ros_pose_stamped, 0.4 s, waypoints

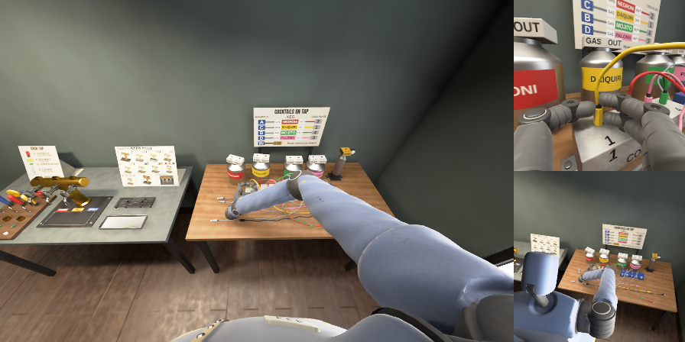R 929 -31 79, 87 -50 -3, -50 -87 -5, 5, tips 0 -17 158, 15 7 161, -15 15 161. Base. Camera 138 -9 972, 72 -5 -70, -8 -100 0
pose: {position: {x: 0.9289, y: -0.0308, z: 0.0794}, orientation: {x: 0.688, y: -0.200, z: 0.678, w: 0.163}}
gripper: {position: 0.0054}
thumb: {thumb_x: 0.0000, thumb_y: -0.0168, thumb_z: 0.1583}
index: {index_x: 0.0152, index_y: 0.0070, index_z: 0.1613}
middle: {middle_x: -0.0152, middle_y: 0.0153, middle_z: 0.1607}
base: {forward: 0.0000, left: 0.0000, turn_left: 0.000}

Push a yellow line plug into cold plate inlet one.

pose: {position: {x: 0.9274, y: -0.0299, z: 0.0715}, orientation: {x: 0.690, y: -0.199, z: 0.677, w: 0.162}}
gripper: {position: 0.0000}
thumb: {thumb_x: 0.0000, thumb_y: -0.0005, thumb_z: 0.1489}
index: {index_x: 0.0152, index_y: -0.0084, index_z: 0.1519}
middle: {middle_x: -0.0152, middle_y: 0.0008, middle_z: 0.1532}
